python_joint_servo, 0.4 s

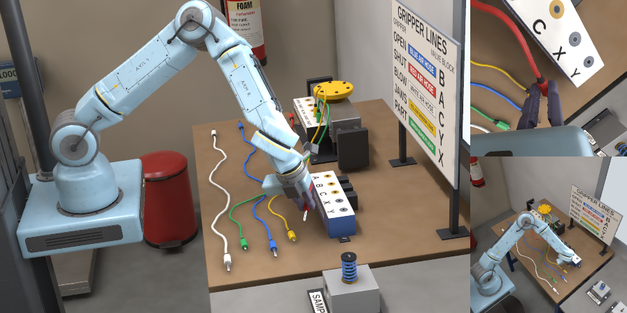R joints -3 52 -47 104 -87 -59 -135, 575 -219 72, 33 12 -94, 85 -46 24, 13. Torso joints 510. Camera 370 -1591 870, 4 90 -43, 99 -9 -11
arm.servo_j([-0.048, 0.901, -0.813, 1.817, -1.517, -1.032, -2.356])
arm.gripper.move(0.013)
torso.move(0.510)

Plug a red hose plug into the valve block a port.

arm.servo_j([-0.008, 0.790, -0.704, 1.968, -1.244, -1.019, -2.440])
arm.gripper.move(0.000)
